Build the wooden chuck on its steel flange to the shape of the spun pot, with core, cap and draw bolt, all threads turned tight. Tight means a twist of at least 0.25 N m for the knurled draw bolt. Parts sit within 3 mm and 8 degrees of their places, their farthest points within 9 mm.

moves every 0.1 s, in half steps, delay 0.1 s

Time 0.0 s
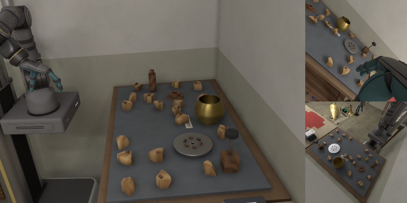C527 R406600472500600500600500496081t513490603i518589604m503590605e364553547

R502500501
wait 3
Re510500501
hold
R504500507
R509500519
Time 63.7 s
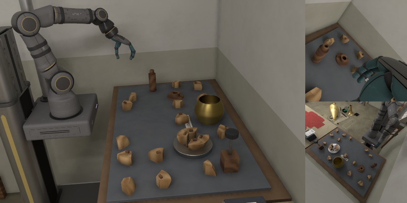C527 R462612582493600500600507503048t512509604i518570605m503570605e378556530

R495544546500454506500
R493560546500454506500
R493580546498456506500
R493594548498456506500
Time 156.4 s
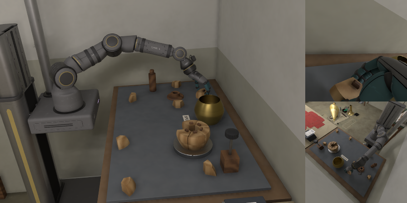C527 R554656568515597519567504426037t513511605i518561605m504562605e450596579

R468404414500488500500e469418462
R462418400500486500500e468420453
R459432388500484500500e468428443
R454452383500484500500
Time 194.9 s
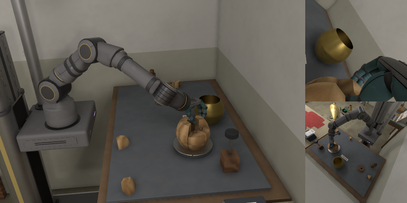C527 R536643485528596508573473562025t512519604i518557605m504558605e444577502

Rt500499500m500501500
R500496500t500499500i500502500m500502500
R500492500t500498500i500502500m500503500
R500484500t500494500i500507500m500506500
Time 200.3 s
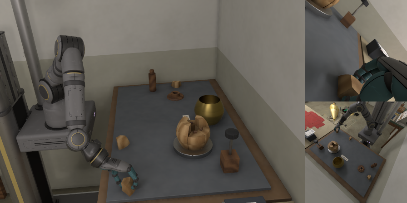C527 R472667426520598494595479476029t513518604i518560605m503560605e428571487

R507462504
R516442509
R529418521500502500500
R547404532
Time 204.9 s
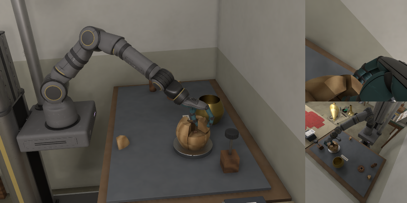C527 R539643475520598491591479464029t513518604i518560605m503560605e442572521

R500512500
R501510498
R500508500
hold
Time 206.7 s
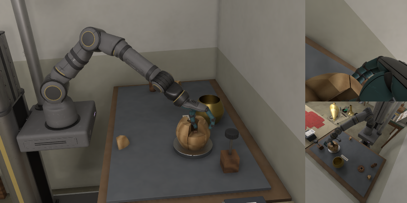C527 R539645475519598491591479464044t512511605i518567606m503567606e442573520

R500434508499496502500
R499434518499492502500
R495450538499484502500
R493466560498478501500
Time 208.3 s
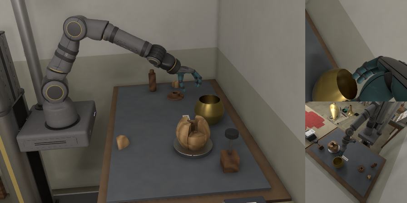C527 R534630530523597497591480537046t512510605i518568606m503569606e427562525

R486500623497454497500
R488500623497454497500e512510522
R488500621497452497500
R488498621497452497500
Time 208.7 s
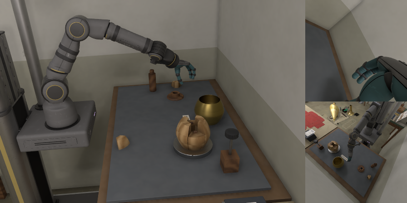C527 R531630551524597502577480560046t512510605i518568606m503569606e428563527

R487498619497452497500
R488498621497452495500
R488502621497452495500
R488506621497452495500
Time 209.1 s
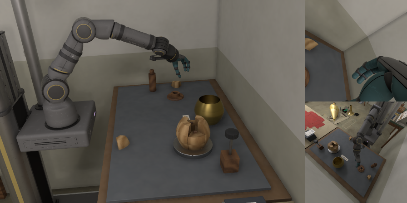C527 R529630572525597506557480580046t512510605i518568606m503569606e432566531

R487518619497454495500
R486532621500454494500
R487552617500454494500
R489566613500456494500
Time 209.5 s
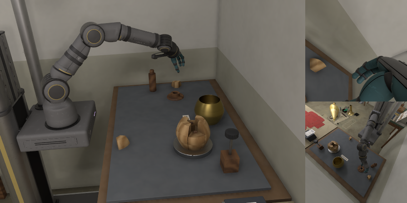C527 R527633593526596511532481593046t512510605i518568606m503569606e439573536

R489580603499458496500
R490588593499464496500
R492584573501470496500
R495572553501480496500
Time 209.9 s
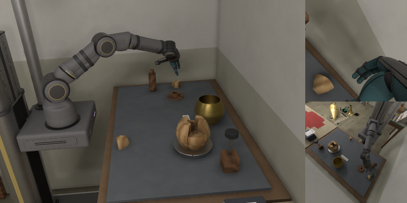C527 R525645612525595517507481598046t512510605i518568606m503569606e447587543

R498550529502488499500
R498534514
R499516504
hold
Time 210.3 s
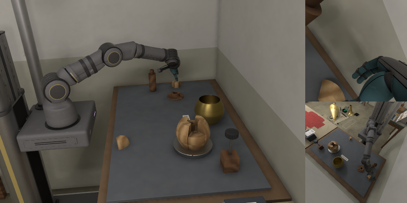C527 R525656619524595520497480598046t512510605i518568606m503569606e451597547

hold
hold
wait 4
R501512498
R499526498499502498500e498504508
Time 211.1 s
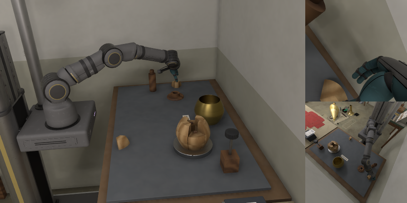C527 R525657619524595520497480598046t512510605i518568606m503569606e451598547

R499536498
R499536498
R501532498
R501528498t500504500i500497500m500497500
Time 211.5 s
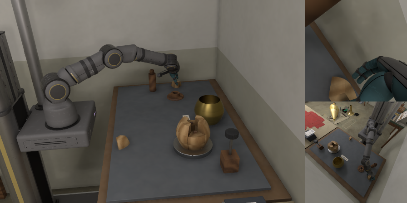C527 R525662619525595519498481598046t512510605i518568606m503569606e451599548

R501520498t500506500i500495500m500495500
R501514498t500506500m500495500
Rt500505500i500495500m500494500
Rt500505500i500494500m500494500
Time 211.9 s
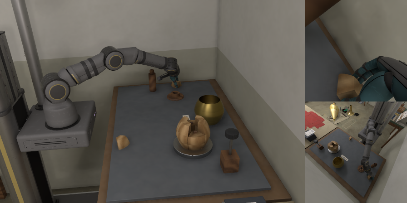C527 R525666619525595519498481598036t512515605i518564606m503564606e452601548

Rt500505500i500494500m500494500
Rt501500500i500499500m500494500
Rt501503499i500497499m500499499
Rt501509498i500494499m501498499
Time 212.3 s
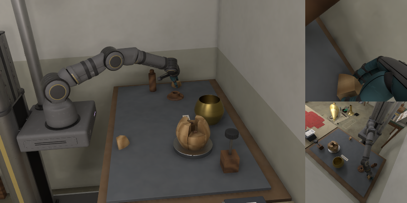C527 R525666619525595519498481598031t512516605i518561606m503559606e452601548

Rt501515497i500491498m501497498
Rt501516497i500491498m500496499
Ri499490498m500495499
hold
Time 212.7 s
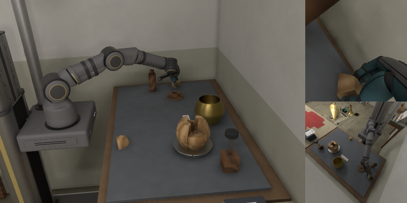C527 R525666619525595519498481598029t513518605i518560605m503559605e452601548

hold
R501492498m500495498
R501482496
R500460492
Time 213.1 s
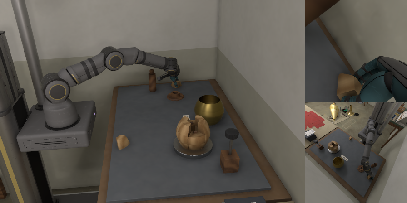C527 R525666619525595519498481598028t513518605i517560606m503559605e452601548

R499442481
R500418463502498501500
R499404444502496501500
R499396423499494502500
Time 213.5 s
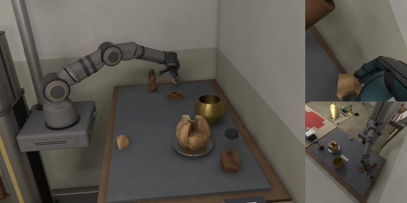C527 R525658617525595519498481598028t513518605i517560606m503558605e451596546

R499398408499494502500
R501406394499492502500
R501418386500492500500
R501432380500490500500
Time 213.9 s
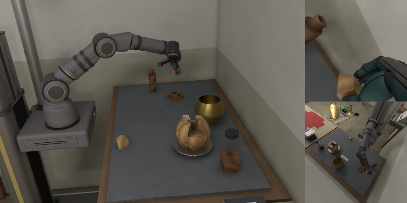C527 R525639601524595521494480598028t513518605i517560606m503558605e448584538

R499448379500490500500e485464452
R498466389t500515497
R500482406499494502500
R501492432
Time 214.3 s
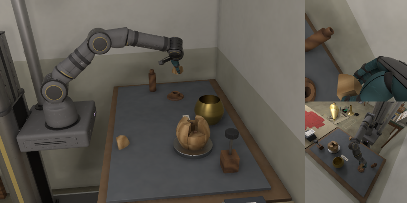C527 R524631581523595522489480597028t512518605i517560606m503558605e445577529

R501498454500496500500
R501498475
hold
hold
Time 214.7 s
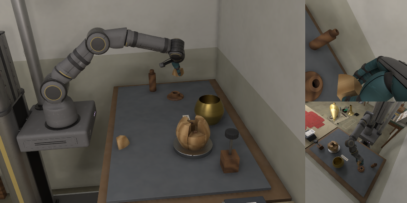C527 R524630574523595523487480597028t512518605i517559606m503559605e444576525

hold
hold
B500494500
B500484500
B500472500
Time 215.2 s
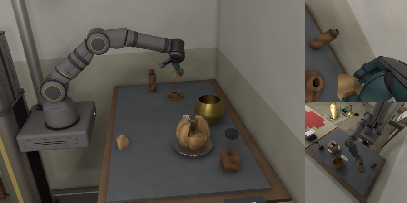C527 R525630573523595522487480597028t512518605i517559606m503559605e445576525

R500498494500500500500 B500461499
B500450499
B501441499
B501435500
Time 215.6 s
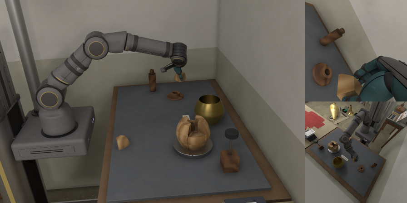C527 R525630559523595522487480597028t512518605i517559606m503559605e445576511

B501431500
B500428499
B500427499
B500429499
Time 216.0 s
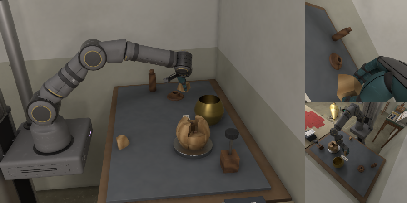C527 R528630528523595522488480597028t512518605i517559606m503559605e447576484

B500433499
B500439499
B501447500
B501456500
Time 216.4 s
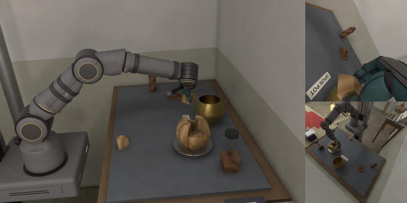C527 R529630504523595522488480597028t512518605i517559606m503559605e449576456

B500467500
B500479499
B500491500
hold
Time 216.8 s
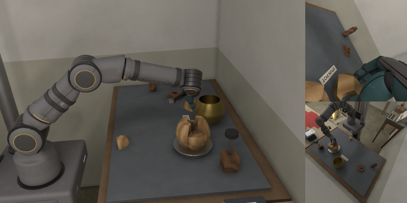C527 R530630489523595522488480597028t512518605i517559606m503559605e450576442

hold
hold
hold
R499506498499500502500
R497512497
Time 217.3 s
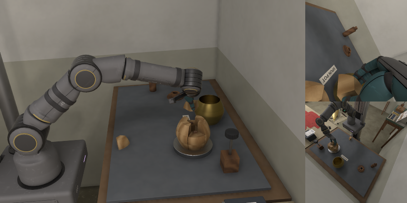C527 R530630489523595522488480597028t512518605i517559606m503559605e450576442

R493518496501502504500
R493520496501502504500
R495524495
R498526491499500502500
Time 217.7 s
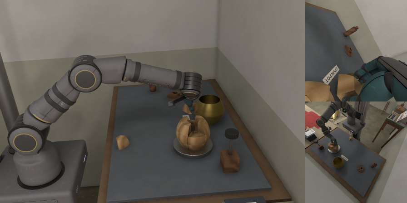C527 R529633489521595522489480597028t512518605i517559606m503559605e450576441

R501528490
R501528490
R500526494
R501524498
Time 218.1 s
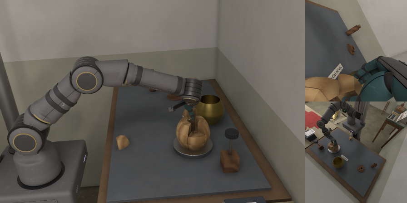C527 R529638488520596522489480597028t512518605i517559606m503559605e451577441

R500518500
R500514500
R501512498t502515496m500496499
R501512498
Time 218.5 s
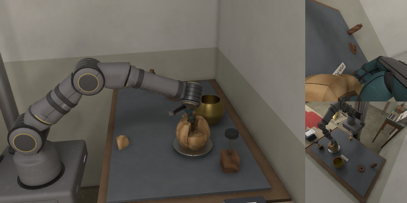C527 R529642488520596522489480597028t512518605i517559606m503559605e452578441

R501512498
R499512498
R499510498
R499510498
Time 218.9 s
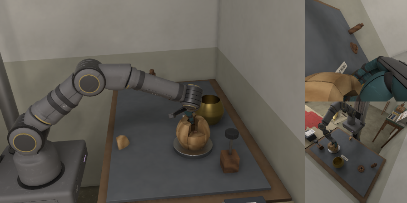C527 R529644488520595522489480597028t512518604i517560606m503559605e452578441

R500506500
hold
hold
hold
Rt501511498i500492498m500497499
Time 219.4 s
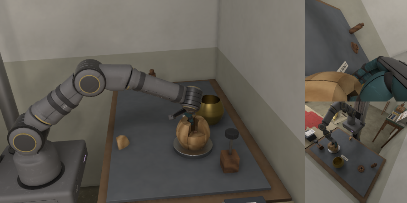C527 R529645488520595522489480597029t512518604i517560606m503559605e453579441

Rt500504500i500497500m500499500
Rt500499500i500501500m500501500
Rt500499500
Rt500499500i500502500m500502500
Rt500498500i500502500m500503500
R501500498t500495500i500506500m500506500
Rt501493500i500507500m500508500
Rt501495500m501506500
